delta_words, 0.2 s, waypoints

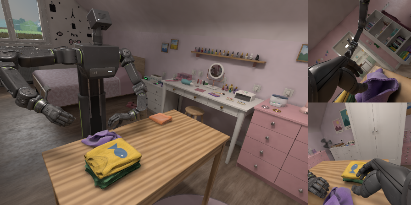R -360 387 688, 63 59 51, 63 -1 -77, 24, tips 13 21 104, 17 57 105, 4 58 105, -11 58 102, -23 59 92. L -208 510 837, -55 72 -42, 65 69 33, 25, tips 13 -20 105, 18 -58 105, 3 -58 105, -10 -59 102, -23 -61 92. Base. Camera 1387, 3 37 93, 100 -8 0

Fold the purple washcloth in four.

R left 1 up 1 near 1 tipaway 1 ccw 2 tipright 1 open 1t500500500i500500500m500500500r500501500l500500500 L left 9 down 15 near 8 tipnear 1 cw 1 tipleft 1 open 1t500500500i500499501m500500500r500500500l500500500 B500500500
